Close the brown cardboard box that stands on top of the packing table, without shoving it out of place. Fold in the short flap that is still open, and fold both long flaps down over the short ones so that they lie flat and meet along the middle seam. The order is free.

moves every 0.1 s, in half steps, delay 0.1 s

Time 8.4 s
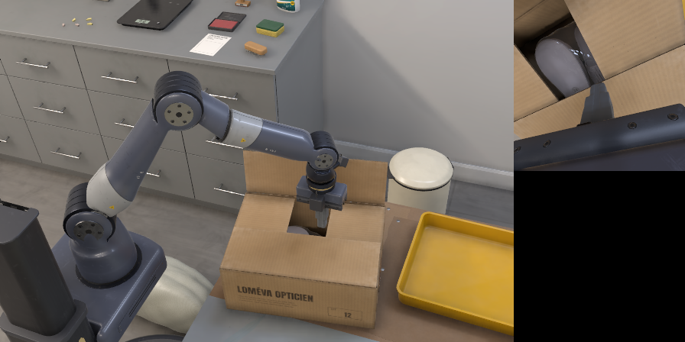C541 R520773518500600500592500461000e448672508

R515420567
R516422569
R516424571
R517432577
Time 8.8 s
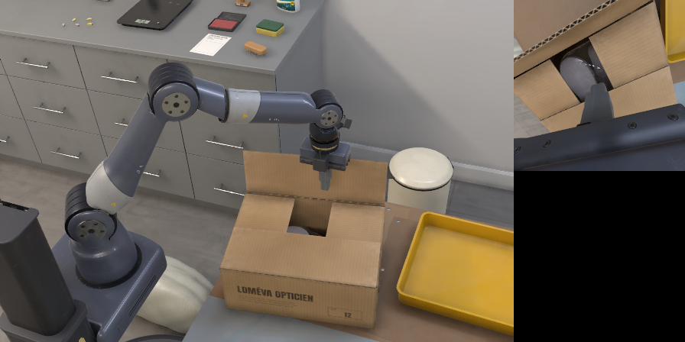C541 R524756533500600500592500461000e445670514

R518442583
R520466584502500498500
R519488579
R515516565
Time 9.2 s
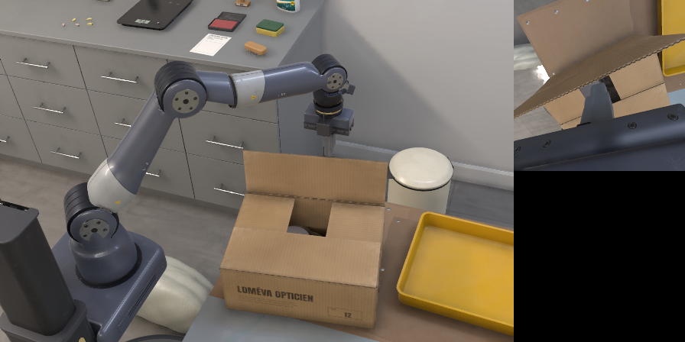C541 R528746550501600500592499461000e448674521

R510540544500500500500
R501552506
R492550471
R483530435
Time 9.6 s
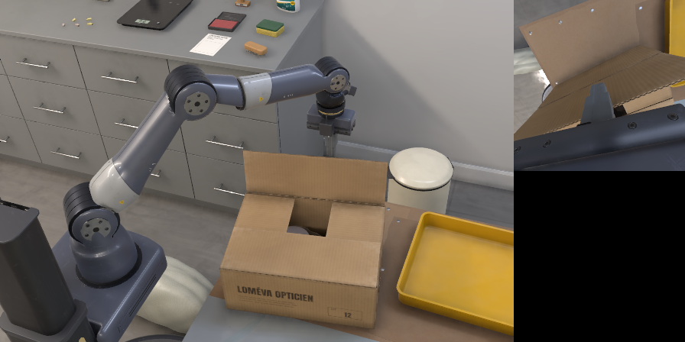C541 R529754558500600500592500461000e452679527

R478516414
R475522406
R475536408
R476552414
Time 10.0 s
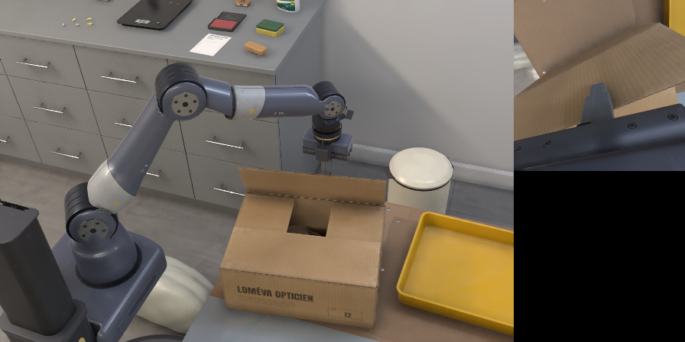C541 R525761539501600500592500461000e448673519

R480566425
R486570445
R489568462
R493558477498500502500
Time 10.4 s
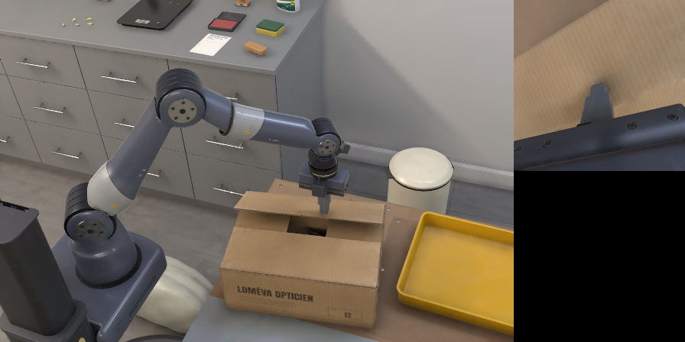C541 R522775524501600501592500461000e449673512

R496546487
R497532493500500500500
R497520495
R496508497
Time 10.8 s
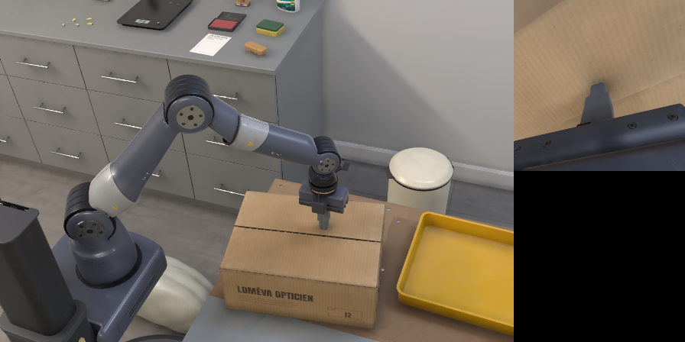C541 R521784522500600500592500461000e453676511

hold
hold
R494470499
R490434499500500500540
R488406498500500500540
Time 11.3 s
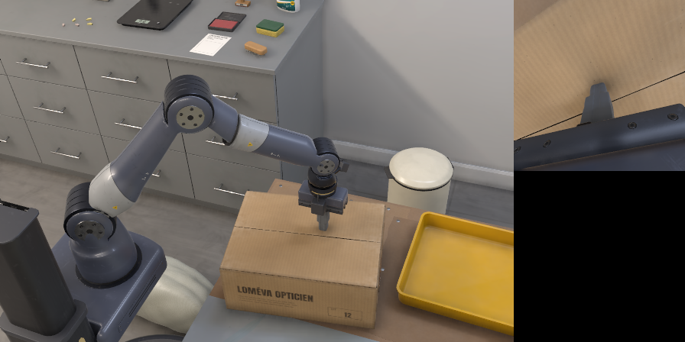C541 R520783521500600500592500461000e452675511

R482402497500500500540
R474400496500500500540
R468404496500500500540
R464406495500500500540
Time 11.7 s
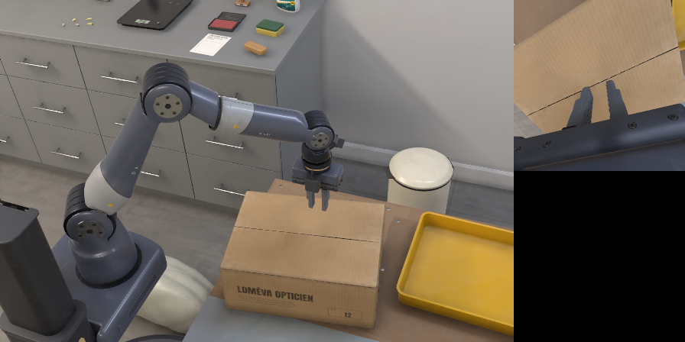C541 R517762521500600500592500461027e441666509

R460408496500500500540
R458414496500500502540
R458424494500500502540
R466438495500500500540
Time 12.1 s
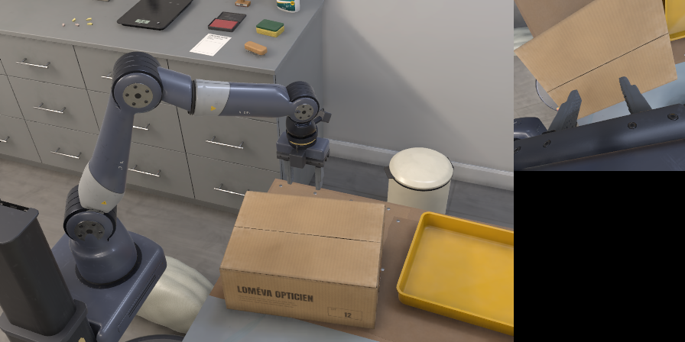C541 R509743520500600500592500461063e429658508

R474454496500500500538
R484474498
hold
hold
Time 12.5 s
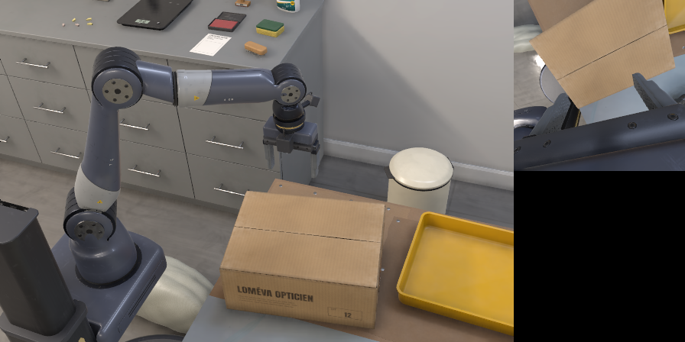C541 R504733519500600500592500461095e422655507

hold
hold
hold
R500500500
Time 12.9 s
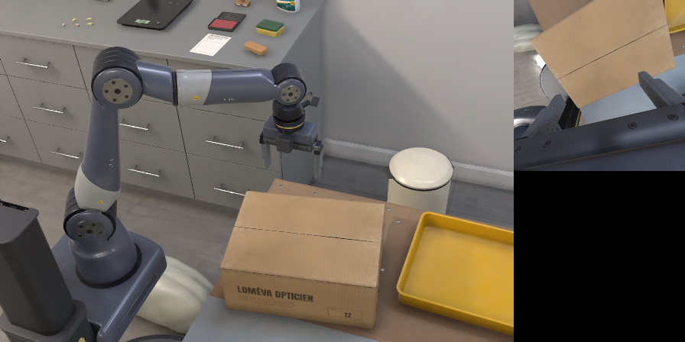C541 R503732519500600500592500461110e422655507

hold
hold
hold
hold
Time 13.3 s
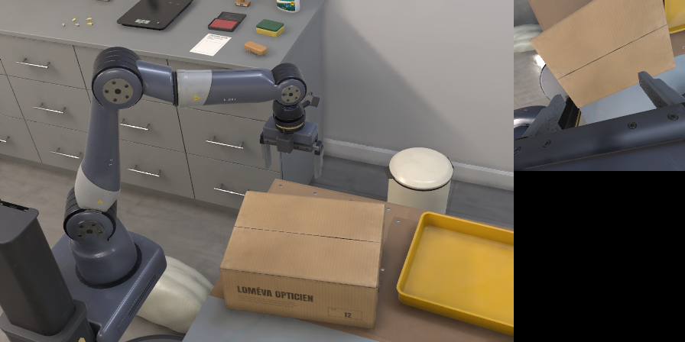C541 R504732519500600500592500461110e422655507

hold
hold
hold
hold
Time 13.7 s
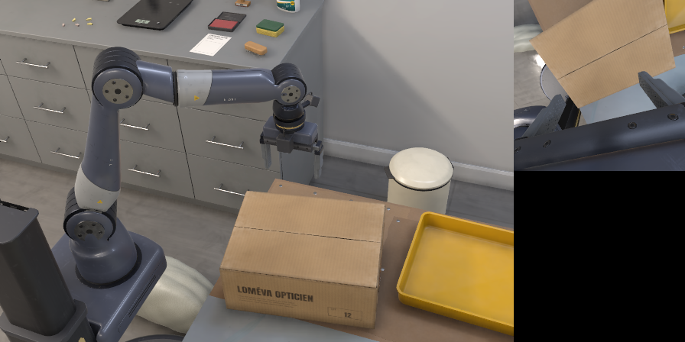C541 R504732519500600500592500461110e422655507

done
